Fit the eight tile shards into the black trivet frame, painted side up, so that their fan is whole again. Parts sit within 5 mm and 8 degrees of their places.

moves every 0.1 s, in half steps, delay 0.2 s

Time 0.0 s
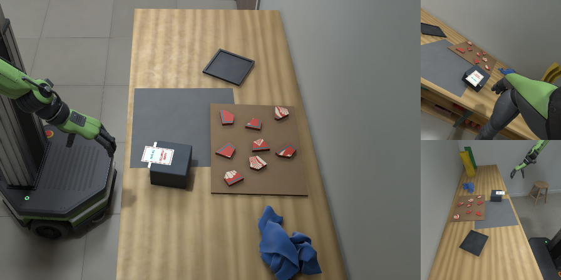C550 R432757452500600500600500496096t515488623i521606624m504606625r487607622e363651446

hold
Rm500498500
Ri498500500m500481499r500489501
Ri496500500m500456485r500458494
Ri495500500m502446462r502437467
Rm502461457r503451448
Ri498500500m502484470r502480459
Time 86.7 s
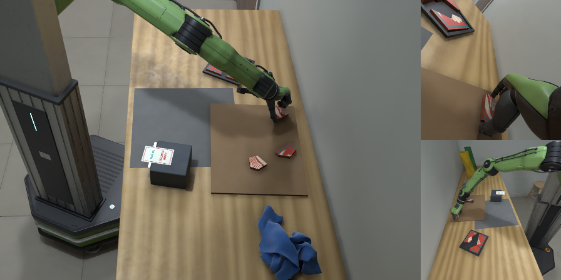C550 R577801531529594483549501587040t515509625i515583625m506544574r490540566e498708513

Rt501500500i500499500
R500498500t501503500i501497500m500500498r500500498
R500494500501500503500t500504500m500500497r500500497
R500488500501500504500i501496500m500500497r500500497
R503482499501498509500m500500497r500501497
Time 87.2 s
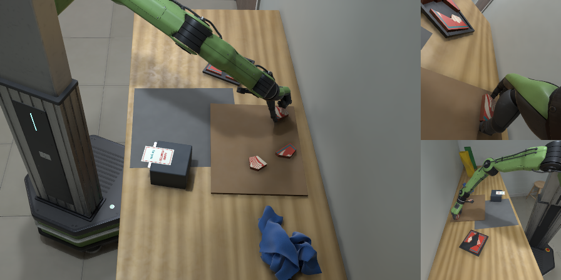C550 R577801531529594483549501587037t515510625i515581626m506544573r490540565e498708513

R503476499503498511500i500495500
R502468501505500512500t500504500m500500498
R502466501505500512500
R500478500503500509500
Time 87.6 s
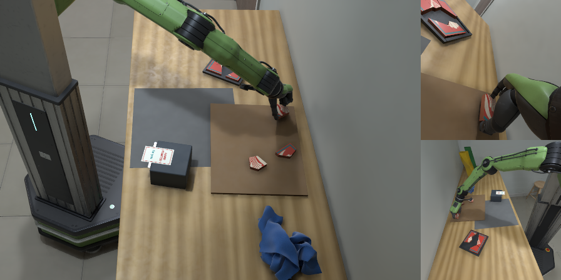C550 R577798531524596484548502588036t515511625i515580626m506544569r490541561e500705515

hold
hold
R500498500
hold
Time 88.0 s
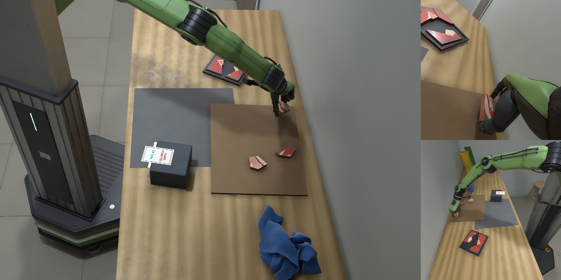C550 R577794531518597486548503587036t515511625i515580626m506544568r490541561e502702516

R499496502
R507488513500498500500
R517476526
R525466548499498497500
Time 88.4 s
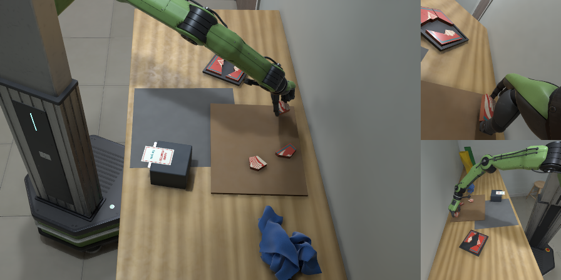C550 R577793531518597486548503587036t515511625i515580626m506544568r490541561e502702516

R527464567497498495500
R520474590496498492500
R508488607497500489500
R492500613498502487500
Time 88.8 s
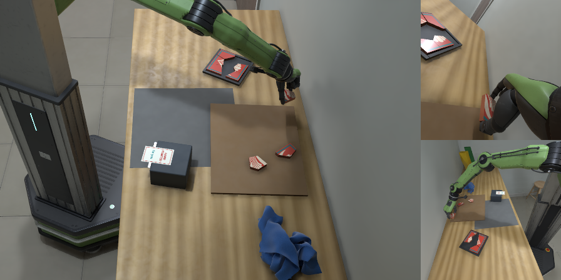C550 R582787542520597486547503588036t515511625i515580626m506544568r490541561e505697521

R476506610498502485500
R463510599499502483500
R453506592499504483500
R445504583498504485500
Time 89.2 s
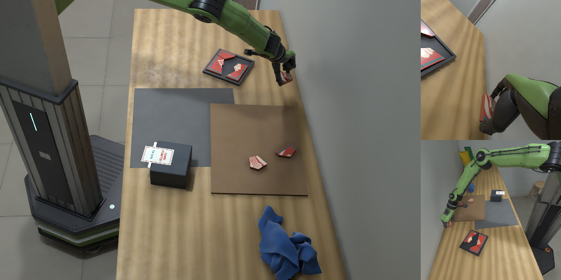C550 R581787565529594483548501588036t515511625i515580626m506544568r490541561e508692528

R437500575498504485500
R425498565498502487500
R416496555498502487500
R405494544497502489500
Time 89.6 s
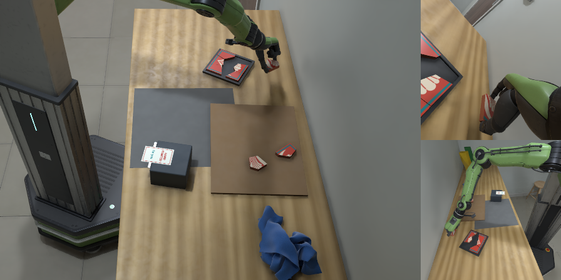C550 R569788581539590481550496586036t515511625i515580626m506544568r490541561e510689531

R396494532498500493500
R393504515496496501500
R397518495494494506500
R418532481493492510500
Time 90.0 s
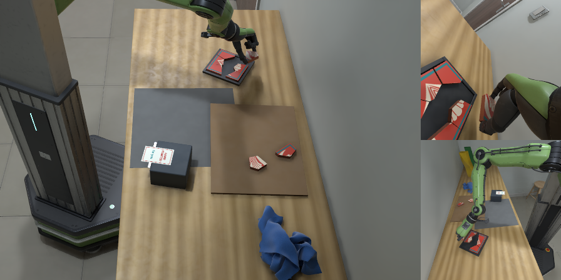C550 R549787590545587479550495586036t515511625i515580626m506544568r490541561e509690530

R443538474494492513500
R465534477496494511500
R478524485498496508500
R490512493499498504500
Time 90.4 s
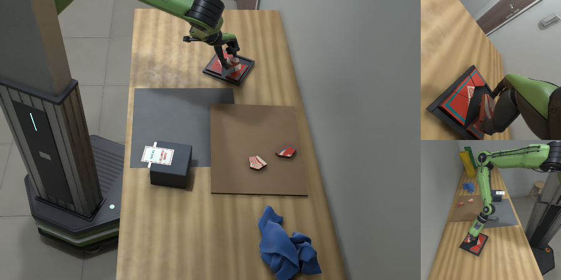C550 R534793586540589477546502589036t515511625i515580626m506544568r490541561e506695524

hold
hold
R500500500
R498502499499500502500
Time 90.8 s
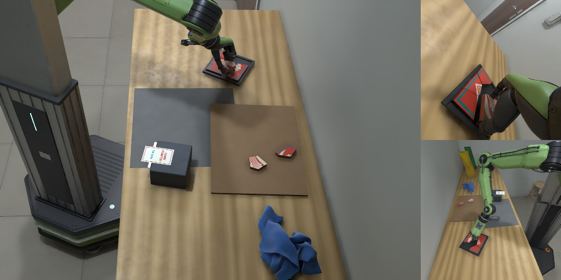C550 R532795584538590478545504589036t515511625i515580626m506544568r490541561e505698521

R499506497501500504500
R499510497503500505500
R501514498505500506500
R501516498506498506500
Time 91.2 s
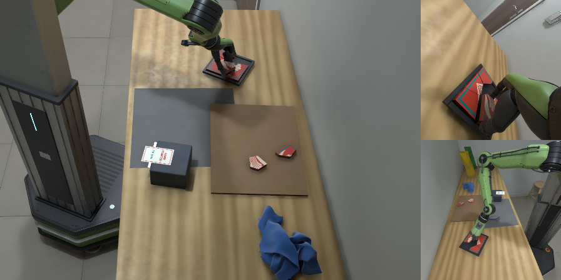C550 R531796584536591478544504590036t515511625i515580626m506544568r490541561e505697522

R500514500506498506500t501505499i500496499r500500499
R500512500505500506500
R500508500503500503500
R500506500503500503500
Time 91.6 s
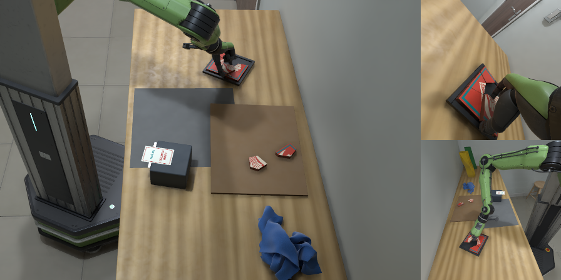C550 R531799584532593482543502590036t516511624i515580625m506544568r490541561e503701518

hold
hold
hold
hold
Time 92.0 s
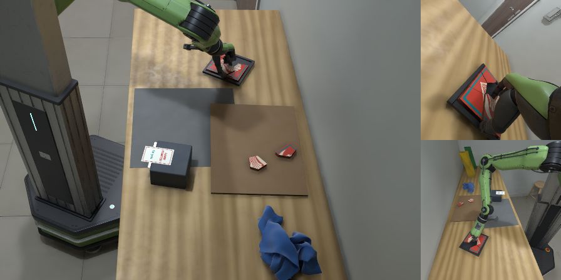C550 R531800584530594483544502590036t515511624i515580625m506544568r490541560e503701518

Rt500503500i500497500
Rt500501500i500499500
Rt500499500i500501500
Rt500498500i500502500
Rt500497500i500503500
hold
Rt500499500i500502500m500500503r500500502
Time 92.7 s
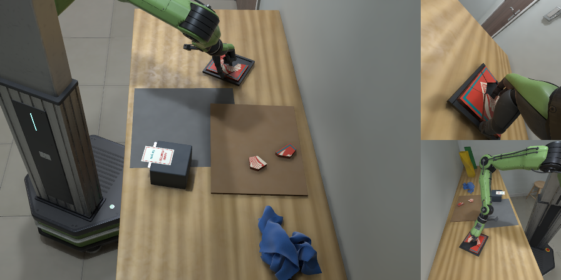C550 R531801584530594483544502590038t516510624i515581625m506544568r490541560e503701518

Rm500500504r500499504
R500498500t499501500i500501500m500500504r500499504
R500494500499500497500m500500503r500500503
R500490500495500494500r500500502
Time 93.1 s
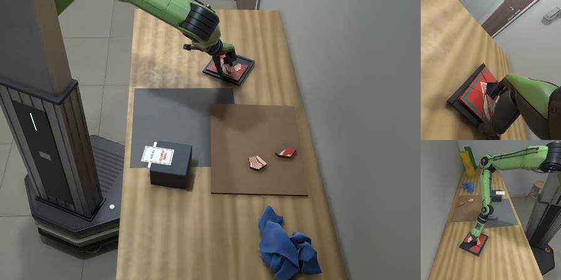C550 R531801584530594483544502590041t516508624i515584625m506544572r490540563e503701518

R497484501492500491500
R497478503489500488500
R496472505488502486500
R497470503488502486500e515474526
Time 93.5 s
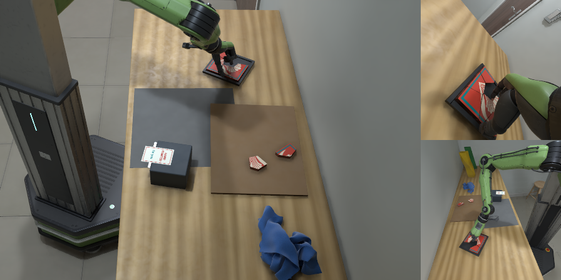C550 R531798584535592480544503590041t515508624i515585625m506544574r490540566e503700519

R497480501493502489500e508486513
Re501496503
hold
hold
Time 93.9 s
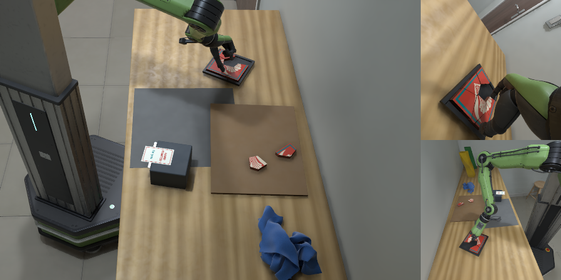C550 R531793584542587474545505589041t515508624i515585625m506544574r490540566e506696523

R512490508501502496500t500497500i500504500
R527480515502504492500t500494500i500506500
R549476517505506491500
R569478515507506492500
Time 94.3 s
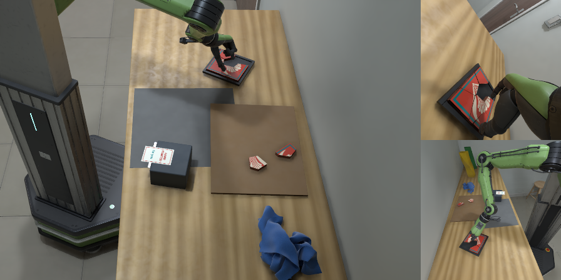C550 R532792584542587474546504589042t515508624i515586625m506544574r490540566e506696523

R589486509508504494500
R604492497509502499500
R608496481510502501500
R607498466510504503500
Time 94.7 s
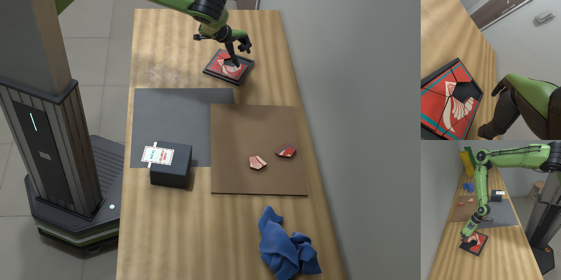C550 R546788587546585476549498587049t515503624i515590625m506544574r490540566e508692527

R600500449508504507500
R593498437506506508500
R580498424503506509500
R567500414501506511500
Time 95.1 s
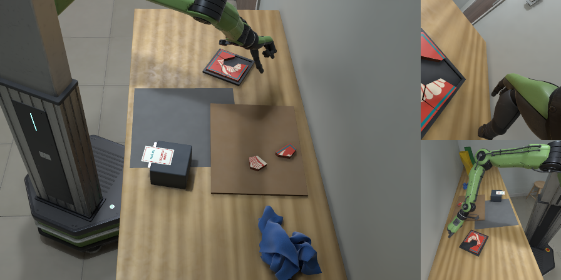C550 R570788579542589481552494585049t515503624i515590625m506544574r490540566e508692527

R553502403498506514500
R541500395497506516500
R529498394499506516500
R517498390501506517500
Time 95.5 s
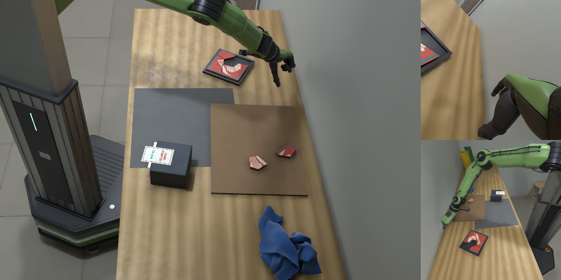C550 R581788563535592480555498583049t515503624i515590625m506544574r490540566e508693527

R508498387502510515500
R503496388502514513500
R499496389501518511500
R497494390500520508500
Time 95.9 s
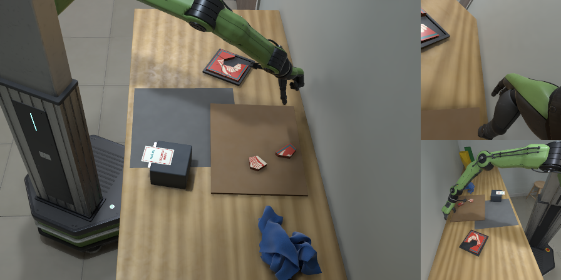C550 R585788538521595479560504580049t515503624i515590625m506544574r490540566e506695523

R497494390501524504500
R493496389502528501500
R488502391503530499500
R483508398501530498500
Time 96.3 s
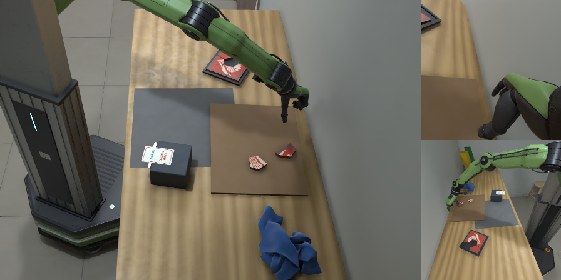C550 R584787518514596477570507572049t515503624i515590625m506544574r490540566e503699518

R481514414501526498500
R481516433499520497500
R483516455499514497500
R488512471499510497500
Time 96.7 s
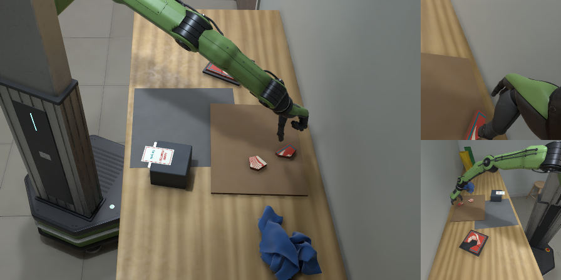C550 R580789495510597477584505555049t515503624i515590625m506544574r490540566e499703512

R494506486
hold
R500500500500500500500
hold
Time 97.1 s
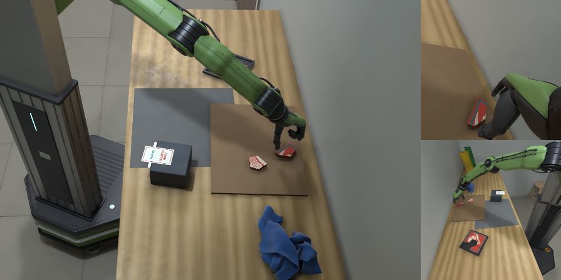C550 R579791490510596475587504550049t515503624i515590625m506544574r490540566e496706509

hold
R499506502e500506500
R499514502e500516500
R500516500e500518500
hold
R500502500
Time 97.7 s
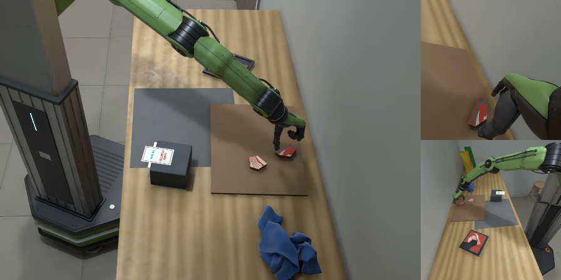C550 R578793490509597476587504550049t515503624i515590625m506544574r490540566e496707509

hold
hold
hold
R498502499
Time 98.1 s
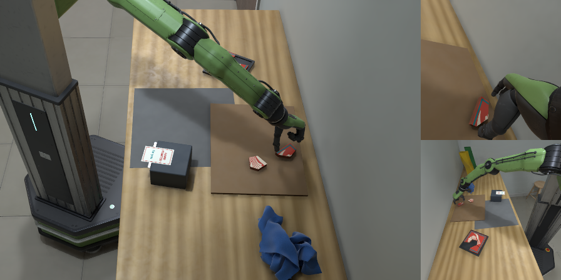C550 R579794490510596476587504550049t515503624i515590625m506544574r490540566e496709509

R494506498
R494516500499500497500
R495524503495500494500
R499526502494500492500
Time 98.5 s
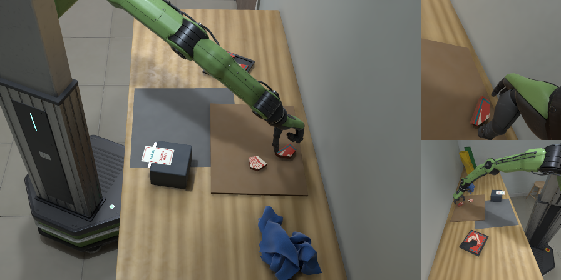C550 R578794490509596476587504550049t515503624i515590625m506544574r490540566e496709509

R499524502494500492500
R499518502495500494500
R500512500497500495500
hold
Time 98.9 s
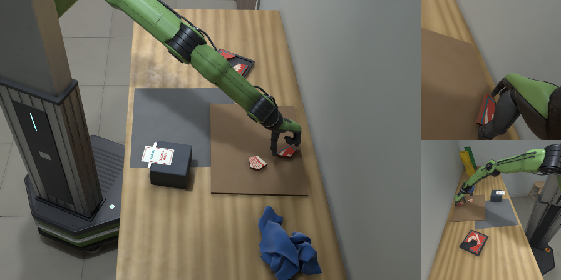C550 R578800490514595472587501549049t515503624i515590625m506544574r490540566e494712508

hold
hold
Rt500507500i500494500
hold
Ri500494500
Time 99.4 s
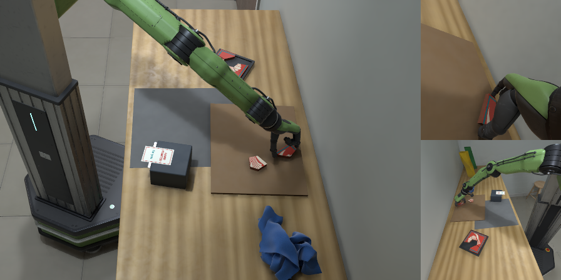C550 R578801490516594471587500549049t515503624i515590625m506544574r490540566e494713508

Rt500502500i500498500
Rt501505500i501495500m500500499r500500499
Rm500500497r500500497
hold
Rt500505500i500495500m500500497r500500497
Rm500500497r500501498
